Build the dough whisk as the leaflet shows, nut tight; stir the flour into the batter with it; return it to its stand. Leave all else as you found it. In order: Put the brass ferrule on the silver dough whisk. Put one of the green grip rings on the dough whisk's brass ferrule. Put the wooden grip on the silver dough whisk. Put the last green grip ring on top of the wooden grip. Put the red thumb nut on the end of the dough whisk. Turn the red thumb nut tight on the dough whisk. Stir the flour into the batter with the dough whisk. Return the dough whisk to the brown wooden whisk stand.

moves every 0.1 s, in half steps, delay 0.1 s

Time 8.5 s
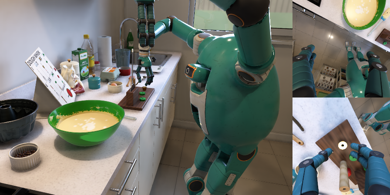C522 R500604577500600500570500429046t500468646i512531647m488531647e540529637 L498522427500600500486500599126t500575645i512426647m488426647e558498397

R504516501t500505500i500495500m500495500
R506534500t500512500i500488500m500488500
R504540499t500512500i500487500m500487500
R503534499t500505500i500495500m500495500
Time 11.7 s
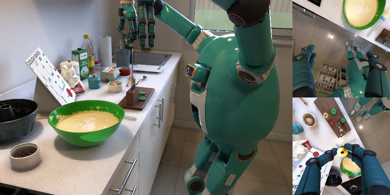C522 R480538525501600500572500430015t500484645i512515646m488516647e512503589 L498522426500600500486500599126t500575645i512426647m488426647e558498398

hold
Rm500497499
R503500503
R511506512
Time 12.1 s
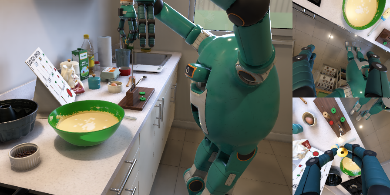C522 R480539525500600500572500430015t500484645i512516646m488516647e512503588 L498522427500600500486500599126t500575645i512426647m488426647e558498398

R520512523
R524514529
R522514529
R513516517
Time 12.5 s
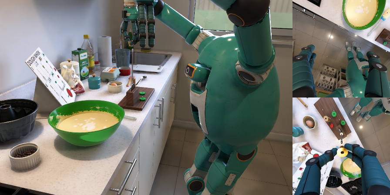C522 R484541530500600500571500430015t500484645i512516646m488516647e514504594 L498522427500600500486500599126t500575645i512426647m488426647e558498398

R503518505
R498520499
R500522500
R502526501499500502500
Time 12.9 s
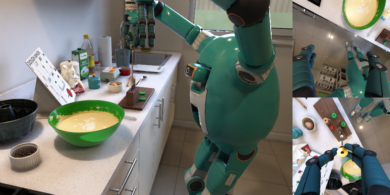C522 R485545531500600500572500430015t500484645i512516646m488516647e514506597 L497522427500600500486500599126t500575645i512426647m488426647e558498398

R502532501496500505500
R501536503487500513500
R501536504479500518500e523514556
R503534505476500521500
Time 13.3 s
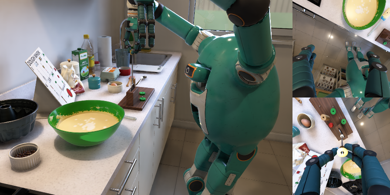C522 R485553531494600494571500430015t500484645i512516646m488516647e514509602 L497522426500600500486500599126t500575645i512426647m488426647e558498398

R505534504475498523500
R505536504475498523500
R503536503478500522500
R503544503482500517500
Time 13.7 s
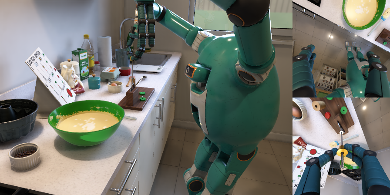C522 R486560532477594476572500430015t500484645i512515646m488516647e521513615 L498522427500600500486500599126t500575645i512426647m488426647e558498398

R501554503487500513500
R502562501494500506500
R502566501
R500558500
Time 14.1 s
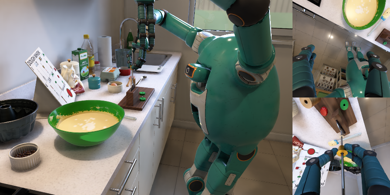C522 R486572532470590469572500430015t500484645i512515646m488516647e524519622 L498522427500600500486500599126t500575645i512426647m488426647e558498398

R500546500
R502526501
hold
hold
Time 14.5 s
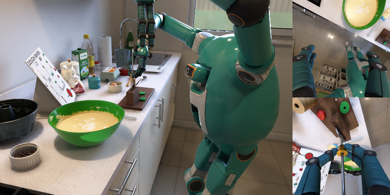C522 R487581532470590469572500430015t500484645i512515646m488516647e523523622 L497522427500600500486500599126t500575645i512426647m488426647e558498398

hold
R498500499499498502500i500499500
R498502499501496503500t500501500i500499500m500499500
R500502500502496501500t500499500i500501500m500501500
R503500503t500498500i500502500m500502500
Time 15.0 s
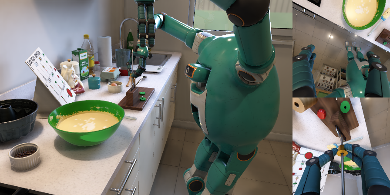C522 R486581532469590469573501431015t500484645i512515646m488516647e523523622 L498522427500600500486500599126t500575645i512426647m488426647e558498398

R517496518498502499500t500496500i500504500m500504500e522492516
R533500532499506497500t500495500i500505500m500505500e535490527
R543528536508506488500t500490500i500509501m500510500
R545564528520506477500t500492500i500508501
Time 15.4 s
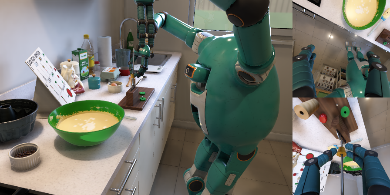C522 R490581536470590469572500430023t500480645i512519646m488520647e527522626 L497522426500600500486500599126t500575645i512426647m488426647e558498397

R534592512532510467500m500505500
R522602499536512462500i500503500
R513586494530508468500i500502500e433526431
R508560496522506478500
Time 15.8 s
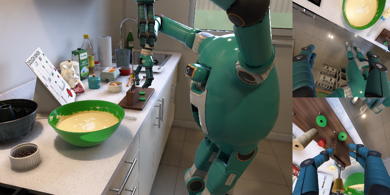C522 R498598540490599490567499426038t500472645i512526647m488528647e517527618 L497522427500600500486500599126t500575645i512426647m488426647e558498398

R503528499
R502508501503502497500
R500500500
hold
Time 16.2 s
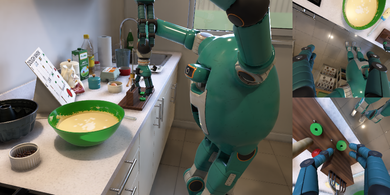C522 R500606539500600500565500424039t500472645i512527647m488528647e511530611 L498522427500600500486500599126t500575645i512426647m488426647e558498397

hold
hold
R500516500
R497532501
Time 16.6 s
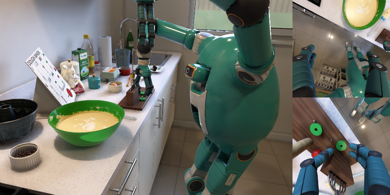C522 R499606539500600500565500424039t500472645i512527647m488528647e511530611 L497522427500600500486500599126t500575645i512426647m488426647e558498397

R497538501
R497534501
R500520500
hold
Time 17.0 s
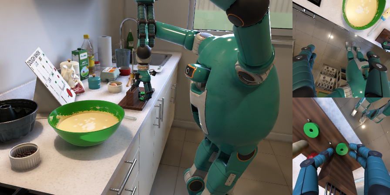C522 R499614539500600500565500424039t500472645i512527647m488527647e509534610 L497522427500600500486500599126t500575645i512426647m488426647e558498397

hold
hold
R499504502t500504500i500495500m500497501
R499502502t500505500m500496501
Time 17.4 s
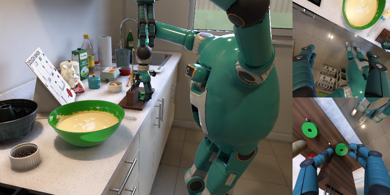C522 R499614539500600500565500424039t500471645i512527647m488527646e510534610 L498522427500600500486500599126t500575645i512426647m488426647e558498397

Ri500495500
R499502502t500505500i500500499m500495500
Rt500505500i500500499m500494500
hold
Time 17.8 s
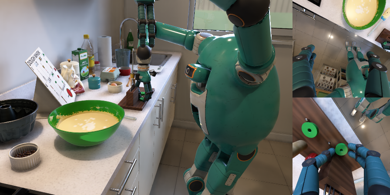C522 R499613539500600499565499424031t500477645i512525647m488525647e510534610 L498522426500600500486500599126t500575645i512426647m488426647e558498397

Rt500501500i500498500m500498500
Rt500505498i500494499m500496498
Rt500508497i500491498m500493498
R501498503t500509497i500491498m500493498
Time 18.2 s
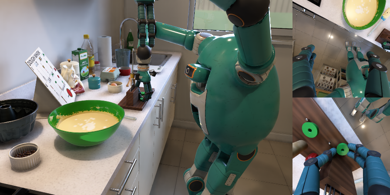C522 R499614539500600500565500424025t500480645i512523646m488522646e510534610 L498522427500600500486500599126t500575645i512426647m488426647e558498397

R503480503
R507456504t500506498i500494499m500496499
R509430503t500505498i500495499m500497499
R508412501
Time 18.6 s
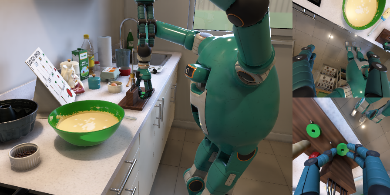C522 R500609540500600500565500424023t500481645i512522646m488520646e511531611 L497522427500600500486500599126t500575645i512426647m488426647e558498397

R504396493e519446500
R499386489t500506498i500494498m500496499e517442493
R497378484t500507498i500493498m500495499e513446486
R496378482t500508498e509452480
